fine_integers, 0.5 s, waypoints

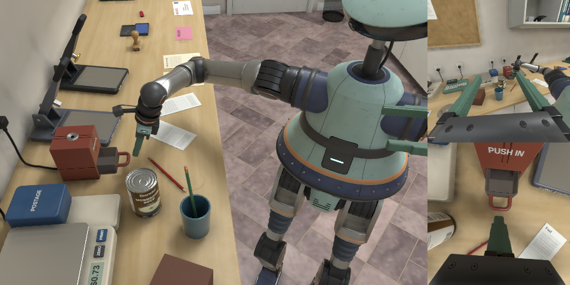R 301 -561 64, 17 -29 -94, -86 -52 1, 0. L 315 67 430, 24 -97 -7, -97 -24 5, 80. Camera 879 0 847, -64 -33 -69, -45 89 0
30069,-56065,6420,25542,-14405,4394,0,31525,6722,42994,14605,-10886,13105,8000

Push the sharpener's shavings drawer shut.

30544,-56883,3886,25553,-14406,4416,17,31525,6723,42993,14604,-10885,13105,8000
